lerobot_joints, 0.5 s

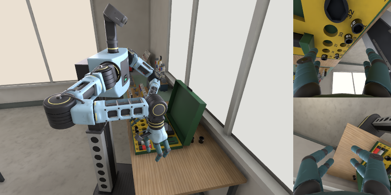R joints 98 105 -102 126 -95 87 72, 329 -427 316, 3 -1 -100, -64 77 -2, 43, tips 19 -30 131, 19 29 131, -19 29 131, -19 -30 131. L joints 52 17 -107 105 70 -96 134, 174 85 107, -36 39 -85, -79 -62 5, 112, tips 19 65 131, 19 -66 131, -19 -66 131, -19 65 131. Torso joints 855. Base. Camera 346 -912 812, -10 89 -45, 99 11 -1
{"right_j1.pos": 98.4, "right_j2.pos": 104.7, "right_j3.pos": -102.3, "right_j4.pos": 126.1, "right_j5.pos": -95.3, "right_j6.pos": 86.5, "right_j7.pos": 71.6, "right_grip.pos": 38, "right_thumb_x.pos": 18.6, "right_thumb_y.pos": -29.6, "right_thumb_z.pos": 130.9, "right_index_x.pos": 18.6, "right_index_y.pos": 29.2, "right_index_z.pos": 130.8, "right_middle_x.pos": -18.6, "right_middle_y.pos": 29.1, "right_middle_z.pos": 130.6, "right_ring_x.pos": -18.6, "right_ring_y.pos": -29.7, "right_ring_z.pos": 131.1, "left_j1.pos": 51.6, "left_j2.pos": 17.3, "left_j3.pos": -107.2, "left_j4.pos": 104.6, "left_j5.pos": 70.1, "left_j6.pos": -96.0, "left_j7.pos": 134.4, "left_grip.pos": 100, "left_thumb_x.pos": 18.5, "left_thumb_y.pos": 65.0, "left_thumb_z.pos": 131.2, "left_index_x.pos": 18.6, "left_index_y.pos": -66.1, "left_index_z.pos": 131.3, "left_middle_x.pos": -18.6, "left_middle_y.pos": -66.1, "left_middle_z.pos": 130.8, "left_ring_x.pos": -18.6, "left_ring_y.pos": 65.5, "left_ring_z.pos": 131.2, "t1.pos": 854.8, "forward.pos": 0.0, "left.pos": 0.0, "turn_left.pos": 0.0}

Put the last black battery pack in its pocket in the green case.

{"right_j1.pos": 98.4, "right_j2.pos": 104.8, "right_j3.pos": -102.3, "right_j4.pos": 126.0, "right_j5.pos": -95.2, "right_j6.pos": 86.6, "right_j7.pos": 71.5, "right_grip.pos": 38, "right_thumb_x.pos": 18.6, "right_thumb_y.pos": -28.9, "right_thumb_z.pos": 130.7, "right_index_x.pos": 18.6, "right_index_y.pos": 29.2, "right_index_z.pos": 130.9, "right_middle_x.pos": -18.6, "right_middle_y.pos": 28.8, "right_middle_z.pos": 130.7, "right_ring_x.pos": -18.6, "right_ring_y.pos": -30.0, "right_ring_z.pos": 131.2, "left_j1.pos": 65.6, "left_j2.pos": 45.4, "left_j3.pos": -120.4, "left_j4.pos": 122.6, "left_j5.pos": 57.3, "left_j6.pos": -89.1, "left_j7.pos": 99.1, "left_grip.pos": 100, "left_thumb_x.pos": 18.6, "left_thumb_y.pos": 65.7, "left_thumb_z.pos": 130.9, "left_index_x.pos": 18.6, "left_index_y.pos": -66.0, "left_index_z.pos": 131.5, "left_middle_x.pos": -18.6, "left_middle_y.pos": -65.9, "left_middle_z.pos": 131.0, "left_ring_x.pos": -18.6, "left_ring_y.pos": 65.8, "left_ring_z.pos": 131.3, "t1.pos": 854.4, "forward.pos": 0.0, "left.pos": 0.2, "turn_left.pos": 0.0}
